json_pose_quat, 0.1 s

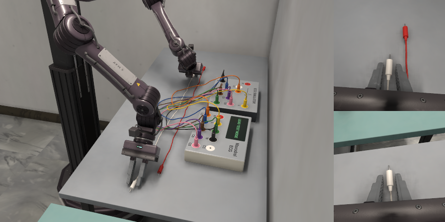R 473 -428 16, 10 -70 -71, -99 -14 -1, 22. L 358 354 16, -10 70 -71, 99 15 0, 22. Base. Camera 887 -1051 751, -37 76 -54, 90 43 0
{"right": {"position": [0.473, -0.428, 0.016], "rotation": [0.248, 0.697, -0.607, 0.291], "gripper": 0.022}, "left": {"position": [0.358, 0.354, 0.016], "rotation": [0.290, -0.603, -0.700, -0.252], "gripper": 0.022}, "base": [0.000, 0.000, 0.000]}

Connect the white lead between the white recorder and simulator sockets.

{"right": {"position": [0.472, -0.428, 0.014], "rotation": [0.247, 0.699, -0.607, 0.287], "gripper": 0.000}, "left": {"position": [0.358, 0.353, 0.014], "gripper": 0.000}}
